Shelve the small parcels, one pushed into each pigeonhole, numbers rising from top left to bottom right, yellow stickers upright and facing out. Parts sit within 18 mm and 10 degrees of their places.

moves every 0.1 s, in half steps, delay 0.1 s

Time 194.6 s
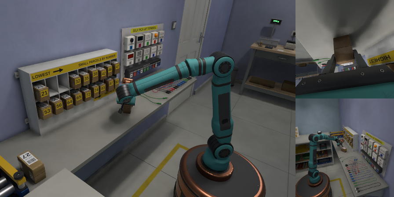C527 R477663547504571571400500506051

hold
hold
R501498502
R502498504
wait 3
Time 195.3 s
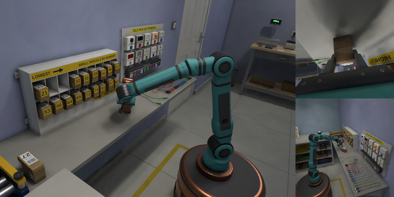C527 R477663548504571571400500506051

R503498501500500500516
hold
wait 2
R500494500
R501482497
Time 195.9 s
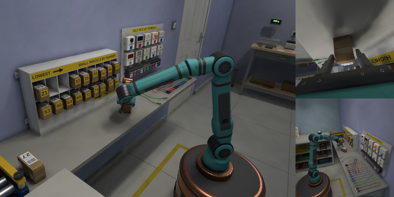C527 R477663548504571571400500506067

R502464495
R502438490
R502416488500496500500
R500400496500482500500
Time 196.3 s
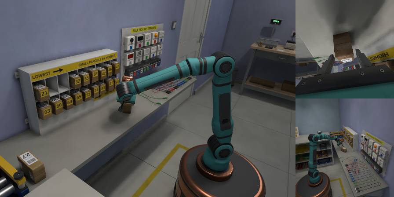C527 R477656547504571571400500506067

R500392506500468500500
R502396514500458500500
R501406517500454500500
R501420517501454502500
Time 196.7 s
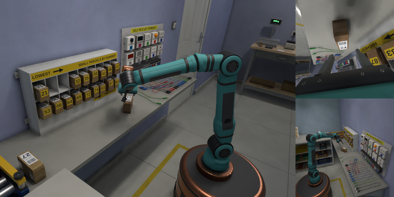C527 R477639547491571570401501487067

R500432515501454502500
R499444513499454503500
R498456510498454501500
R497466508498454501500
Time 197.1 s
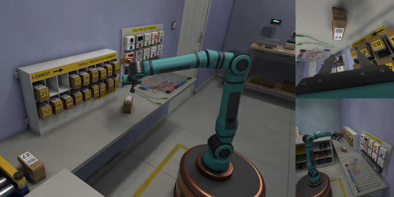C527 R476627550472571564409500460067

R498474505500454500500
R498480505498454501500
R497486503498454501500
R497490503498454501500
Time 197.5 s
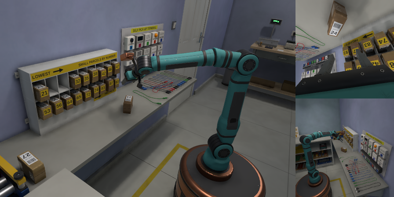C527 R475623551455572554423501436067

R497494499498454501500
R497498499498454501500
R499500498497456499500
R497504499499454498500
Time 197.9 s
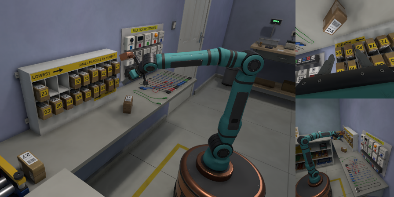C527 R475623551443572538444500417067

R498506496499454498500
R499506498500454500500
R499508498498454501500
R500510500499454498500
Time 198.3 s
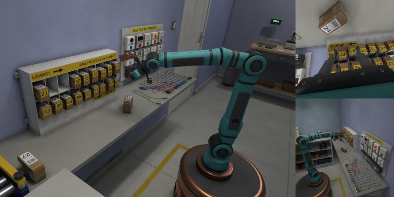C527 R474624550435573521469500405067

R499512503499454498500
R501512502500454500500
R502514504500454500500
R502514506500454500500
